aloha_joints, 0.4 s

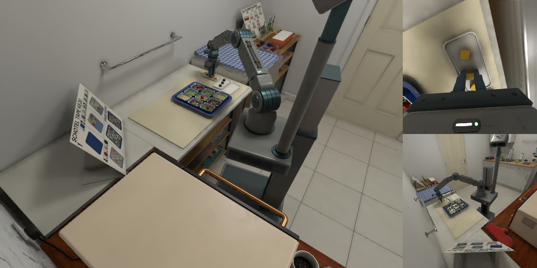R joints 52 59 8 64 -9 57 -13, 505 -486 30, 0 -1 -100, -50 -87 1, 19. Torso joints 498. Base. Camera 26 967 872, 25 -68 -69, -93 -38 3
[0.900, 1.031, 0.141, 1.122, -0.152, 0.997, -0.226, 0.17, 0.498, 0.000, 0.000, 0.000]

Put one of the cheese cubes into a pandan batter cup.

[0.914, 1.014, 0.169, 1.128, -0.176, 1.012, -0.212, 0.13, 0.500, 0.000, 0.000, 0.000]
